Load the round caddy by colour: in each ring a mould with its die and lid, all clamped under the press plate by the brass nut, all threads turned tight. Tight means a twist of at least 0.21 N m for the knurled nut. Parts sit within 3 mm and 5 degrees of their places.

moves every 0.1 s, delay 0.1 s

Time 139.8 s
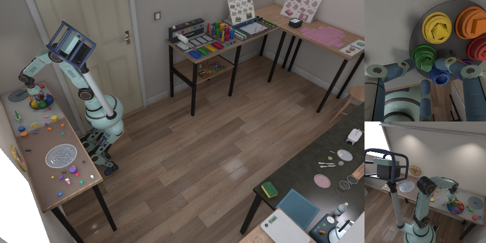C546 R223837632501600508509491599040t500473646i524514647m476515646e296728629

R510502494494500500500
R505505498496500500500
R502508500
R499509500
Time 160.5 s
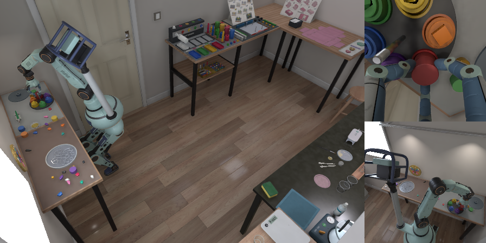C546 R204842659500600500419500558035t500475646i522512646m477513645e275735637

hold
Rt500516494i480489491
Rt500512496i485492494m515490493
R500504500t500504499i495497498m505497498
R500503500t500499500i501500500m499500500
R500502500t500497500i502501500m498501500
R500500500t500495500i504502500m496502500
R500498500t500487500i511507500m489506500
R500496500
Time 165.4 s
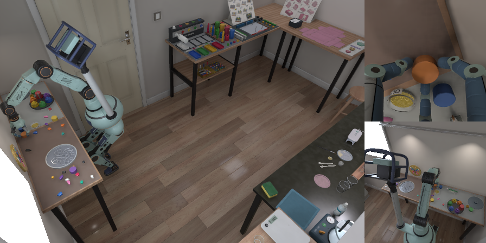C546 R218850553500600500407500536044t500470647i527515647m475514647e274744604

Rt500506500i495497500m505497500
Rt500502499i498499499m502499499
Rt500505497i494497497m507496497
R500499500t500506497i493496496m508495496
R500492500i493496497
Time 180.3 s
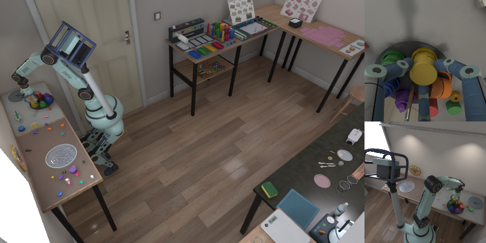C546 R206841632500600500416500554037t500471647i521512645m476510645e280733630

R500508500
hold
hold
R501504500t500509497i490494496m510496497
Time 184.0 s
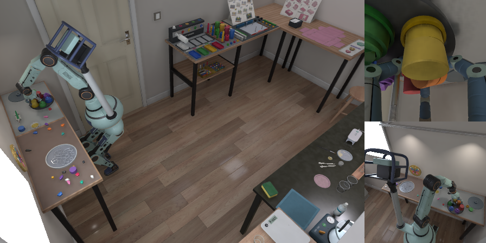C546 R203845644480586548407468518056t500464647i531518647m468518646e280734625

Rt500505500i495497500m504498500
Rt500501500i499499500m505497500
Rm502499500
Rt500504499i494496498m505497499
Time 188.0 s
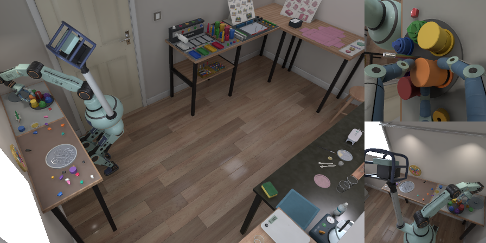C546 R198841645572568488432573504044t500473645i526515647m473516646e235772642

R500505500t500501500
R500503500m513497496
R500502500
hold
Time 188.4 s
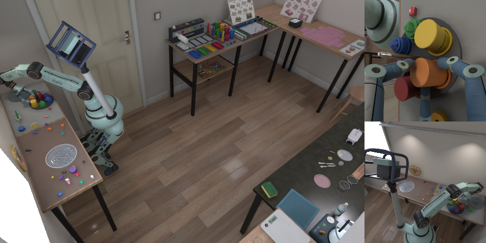C546 R198842645572568488432573504044t500472646i526515646m473516646e235773642

hold
hold
Rt500501500i494499499m506499499
R500501500t500499500i499500500m501500500
Rt500498500i502501500m498501500
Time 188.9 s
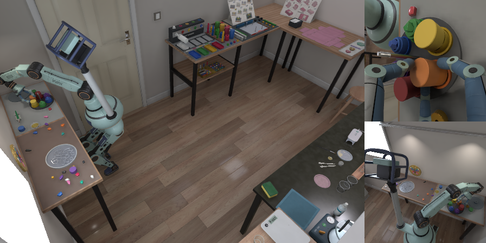C546 R198843645572568488432573504044t500472646i526515647m472516646e235773642

Rt500496500i503502500m497502500
R501501500t500495500i504503500m496503500
hold
Rt500497500m499501500
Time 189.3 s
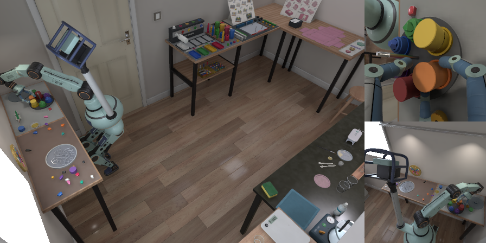C546 R199843645572568488432573504053t500468646i530517647m469518647e235773642

Rt500498500m501500500
Rt500498501
hold
R500499500t500499500
R499499500t500499500
R497497500500500501500
R494494501500500503500
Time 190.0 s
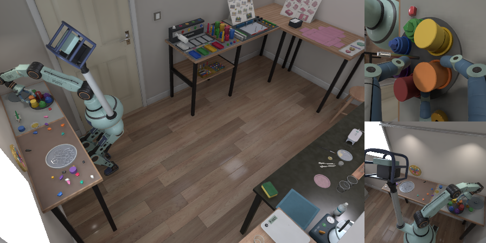C546 R198843645572568488432573504056t500464646i531518647m469518647e235773642

R491490501500500507500
R490489501500499512500
R491490500501498516500
R492490500502497518500
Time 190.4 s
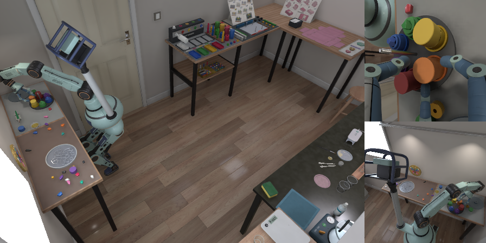C546 R195839645565575488424565503056t500464647i531518647m469518647e237770642

R493490499502497519500
R494491499501497519500
R495493499502497519500
R496494499502497519500
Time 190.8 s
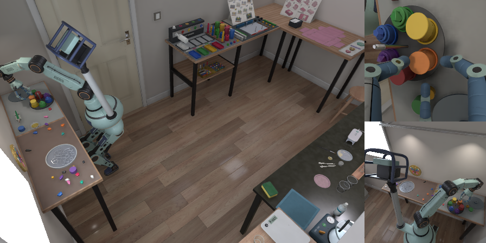C546 R191836645542590493409542501056t500464647i531518647m469518647e247756639

R497495499502497519500
R499496500502496519500
R500497500503497517500
R500498499503498514500
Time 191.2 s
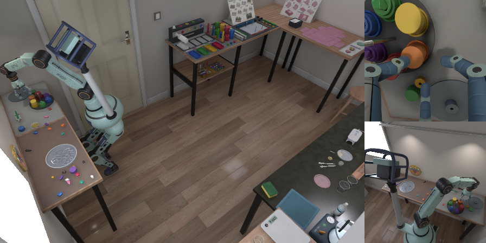C546 R189834645515599497401515497056t500464647i531518647m469518647e261744636

R500499499502498510500
hold
R500500500500500501500
hold
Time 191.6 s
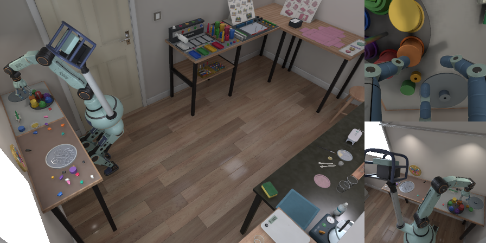C546 R189834645500600500400500495056t500464647i531518647m469518647e268739634

hold
R499503500
R498507500
R499508499
R500507499
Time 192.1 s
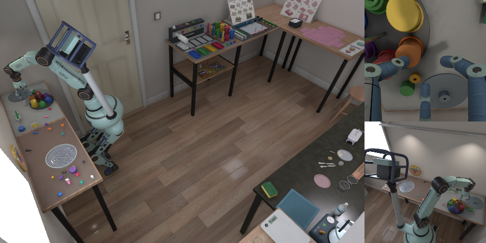C546 R188835645500600500400500495056t500464647i531518647m469518647e268739634

R501506500
R502506501
R501507501
R501507500
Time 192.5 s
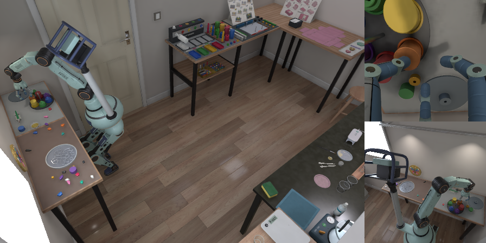C546 R189837645500600500400500495055t500465646i531518647m469518647e267740634

Rt500497501
Rt500497502
Rt500496502
hold
Rt500495502
R499501500t500494502
R498495500t500494503
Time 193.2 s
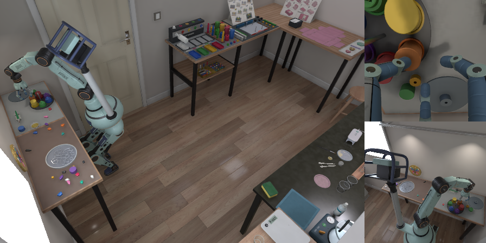C546 R189837645501600500400501495055t500466646i531518647m469518647e267740634

R500490496
R504487490t500499500
R509490481t500503499
R511496475
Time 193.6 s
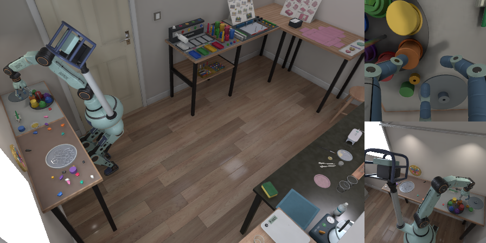C546 R189834643500600500400500495059t500460648i531518647m469518647e269739633

R510502477t500502499
R507505483
R504507490
R502508497
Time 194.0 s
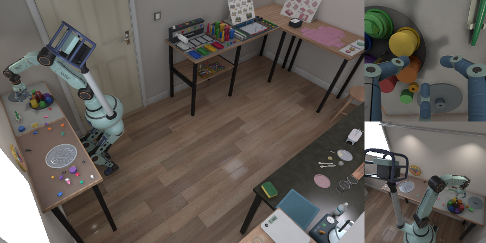C546 R193834633500600500400500495057t500463647i531518647m469518647e273737630

R501508500
R500507500
R501506500
R501508500
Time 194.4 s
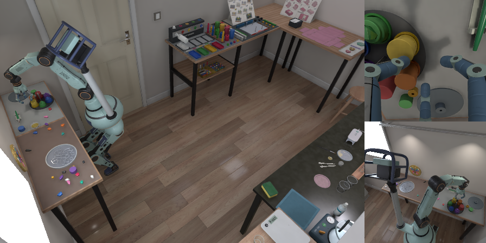C546 R194836633500600500400500495057t500464646i531518647m469518647e272737630

R501508500
R500508500
R500508500t500497502
Rt500496503
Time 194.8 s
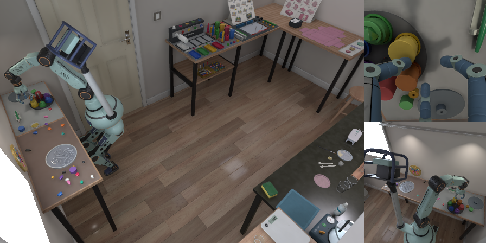C546 R194837633501600500400501495055t500466645i531518647m469518647e272737630

Rt500495503
Rt500494503
R500506500t500493503
R500499500
R500491500t500492503
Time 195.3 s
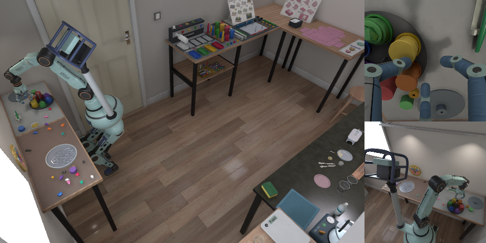C546 R194837633502600500400502495055t500466646i531518647m469518647e272737630

R500491500
R500495500t500501499
Rt500504498
hold
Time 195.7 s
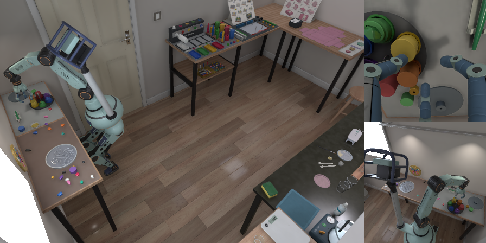C546 R194834633500600500400500495058t500461648i531518647m469518647e273737630

R500499499t500499499i503502500m497501500
R504493496
R508487491500499500500
R518489479500498500500
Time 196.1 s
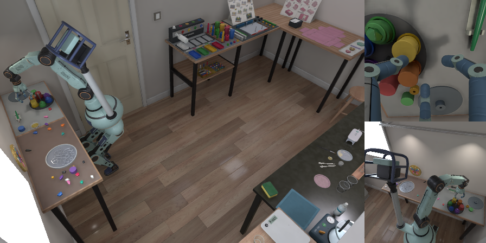C546 R195832631500600500400500495061t500461647i533519647m467519647e274736630

R527495468500498500500
R533499462500498500500
R536502459500497500500
R537503458499497499500
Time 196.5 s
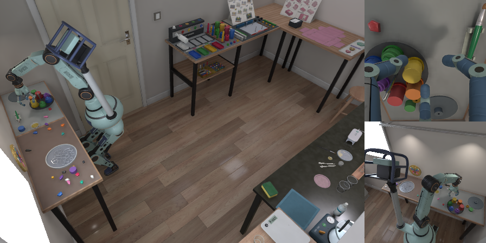C546 R207830617499600501400500492063t500461647i534520647m466519647e284732628

R537503457499497499500
R536502458
R536502458499498500500
R537503457499497500500
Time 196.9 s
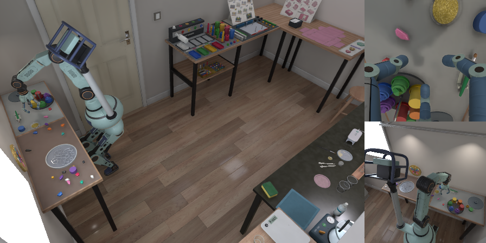C546 R223831599500600500401500488063t500461647i534520647m466519647e294729627

R537503457499497499500
R537503458499497499500
R537503457499497499500
R537502457499497499500
